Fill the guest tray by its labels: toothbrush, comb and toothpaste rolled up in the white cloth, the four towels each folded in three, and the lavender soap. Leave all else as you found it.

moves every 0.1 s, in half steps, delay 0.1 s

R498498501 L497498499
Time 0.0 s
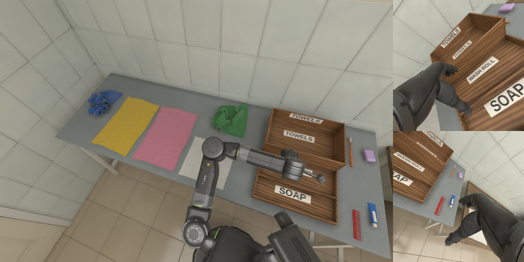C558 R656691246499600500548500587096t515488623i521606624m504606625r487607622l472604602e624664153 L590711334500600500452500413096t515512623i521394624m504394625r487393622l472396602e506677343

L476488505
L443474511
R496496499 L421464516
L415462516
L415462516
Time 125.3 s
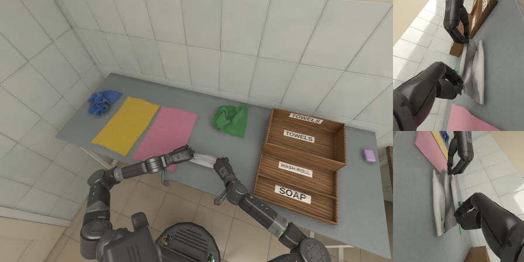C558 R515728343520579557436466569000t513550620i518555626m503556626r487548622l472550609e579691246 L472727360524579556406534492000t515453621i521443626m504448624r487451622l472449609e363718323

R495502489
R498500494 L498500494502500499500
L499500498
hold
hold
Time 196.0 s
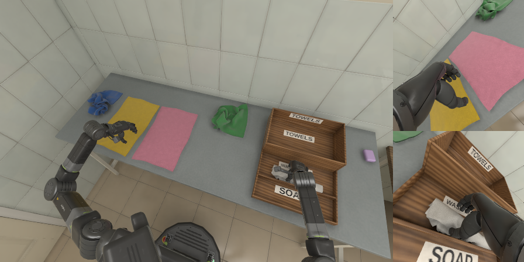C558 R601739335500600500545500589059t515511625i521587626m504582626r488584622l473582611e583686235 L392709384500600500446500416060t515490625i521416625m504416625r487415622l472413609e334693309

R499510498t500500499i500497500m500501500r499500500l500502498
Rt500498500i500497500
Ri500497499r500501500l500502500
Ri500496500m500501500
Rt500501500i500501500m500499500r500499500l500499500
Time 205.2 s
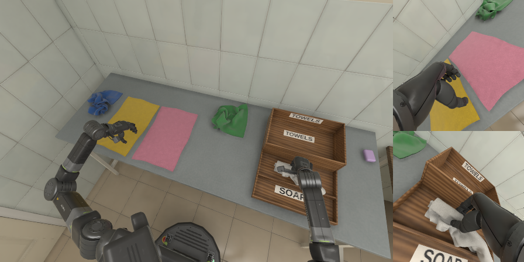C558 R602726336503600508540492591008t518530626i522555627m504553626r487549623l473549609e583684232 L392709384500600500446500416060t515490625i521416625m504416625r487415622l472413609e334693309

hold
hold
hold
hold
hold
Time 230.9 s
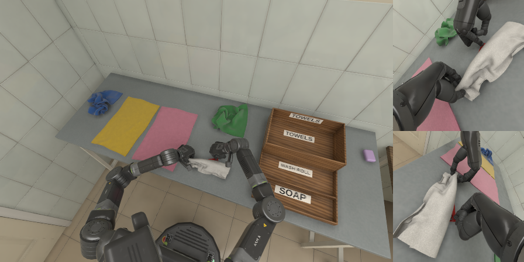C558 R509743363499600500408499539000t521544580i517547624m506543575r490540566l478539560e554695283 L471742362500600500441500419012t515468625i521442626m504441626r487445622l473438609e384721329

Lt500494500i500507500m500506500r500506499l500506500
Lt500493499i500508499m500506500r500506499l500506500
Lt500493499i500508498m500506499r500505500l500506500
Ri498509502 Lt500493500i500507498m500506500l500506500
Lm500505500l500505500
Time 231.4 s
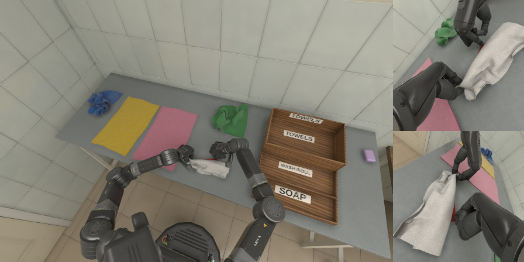C558 R509743363499600500408500539000t521544580i517547624m506543575r490540566l478539560e554695283 L471742362500600500441500419000t515463625i522449626m503449626r487453622l472448610e384721329

Lt500493498i499505498m501502499
Ri498510503 Lt501484494i498510496m501505497
Lt502478491i498513494m501507496
Lt502477492i498514495
hold
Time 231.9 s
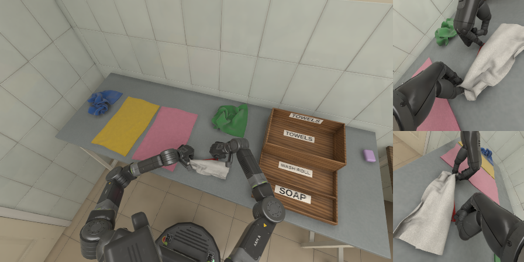C558 R509743363499600500408499539000t521544580i517548625m506543575r490540566l478539560e554695283 L471742362500600500441500419000t515461625i523449626m504451626r487453622l472451610e384721329

hold
hold
hold
hold
hold
L497498497
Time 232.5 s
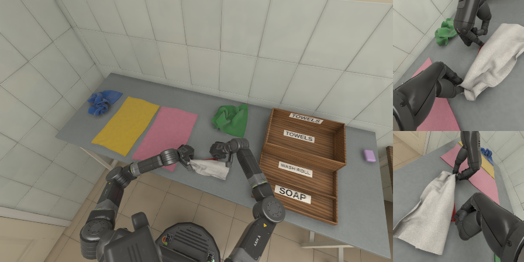C558 R509743363499600500408499539000t521544580i517548625m506543575r490540566l478539560e554695283 L471742362500600500441500419000t515461625i523449626m504451626r487453622l472451610e384721329

L494496495
L491496497
L491496497
L492498496
L492498494
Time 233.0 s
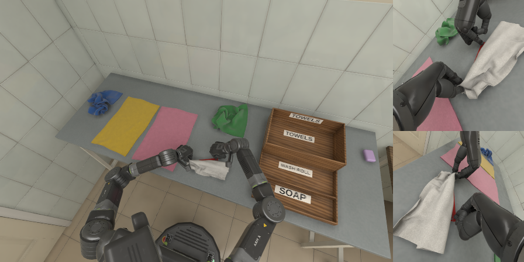C558 R509743363499600500408499539000t521544580i517548625m506543575r490540566l478539560e554695283 L470742362500600500441500419000t515460625i523449626m504451626r487453622l472451610e382721329

L492496494
L492496496
L492496496
L491496497
L490496495
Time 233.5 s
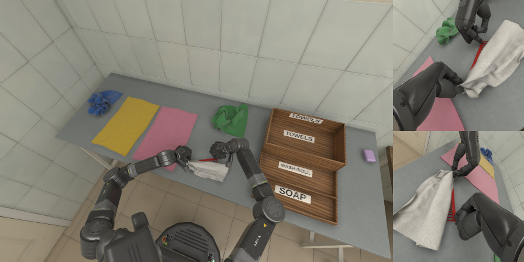C558 R509743363499600500408499539000t521544580i517548625m506543575r490540566l478539560e554695283 L468741361500600500441500419000t515460625i523449626m504451626r487453622l472451610e381721328

L492498494
L492496494
L492496496
Ri499508502 L492496496
L491498497
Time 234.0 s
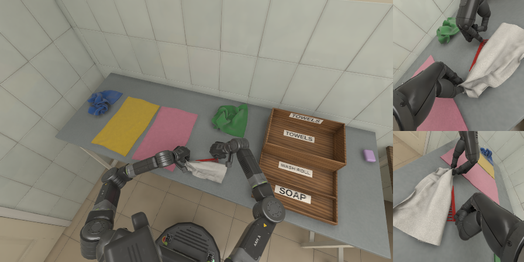C558 R509743363499600500408499539000t521544580i517548625m506543575r490540566l478539560e554695283 L466741360500600500441500419000t515460625i523448626m504451626r487453622l472451610e378721328

L491496497
L492496494
L492496494
L492496496
Ri498509502
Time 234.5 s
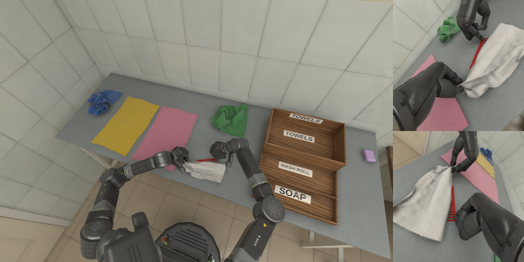C558 R509743363499600500408499539000t521544580i517548624m506543575r490540566l478539560e554695283 L464740359500600500441500419000t515460625i523448626m504451626r487453622l472451610e376720327

L497498499
hold
hold
Ri498510502
hold
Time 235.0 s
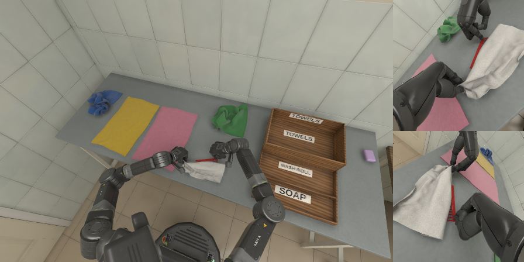C558 R509743363499600500408500539000t521544580i517547624m506543575r490540566l478539560e554695283 L463740359500600500441500419000t515460625i523448626m504451626r487453622l472451610e376720327

hold
hold
Ri498511502
hold
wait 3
Ri498511502
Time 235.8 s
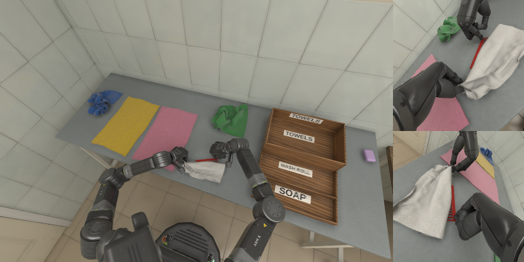C558 R509743363499600500408500539000t521544580i517548624m506543575r490540566l478539560e554695283 L463740359500600500441500419000t515460625i523448626m504451626r487453622l472451610e376720327

hold
Ri498512502
hold
hold
Ri498513502
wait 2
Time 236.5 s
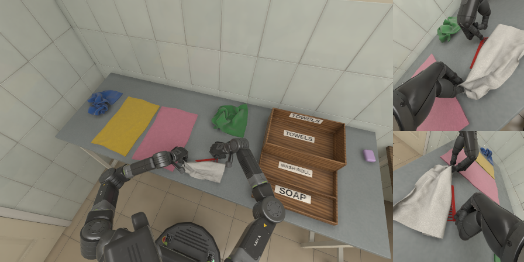C558 R509743363499600500408500539000t521544580i517548625m506543575r490540566l478539560e554695283 L463740359500600500441500419000t515460625i523448626m504451626r487453622l472451610e376720327

Ri497513503
Ri497514503
hold
Ri498512502
hold
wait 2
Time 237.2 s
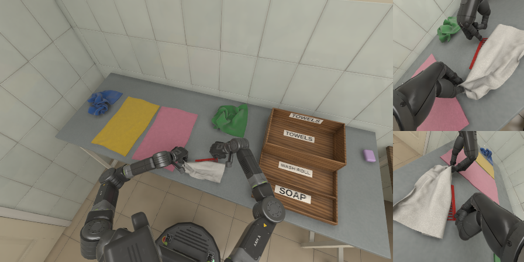C558 R509743363499600500408499539000t521544580i517552626m506543575r490540566l478539560e554695283 L463740359500600500441500419000t515460625i523448626m504451626r487453622l472451610e376720327

hold
Ri498509501
Ri498508501
L499498498
L500498494
Ri499507501 L499498490
L500498487
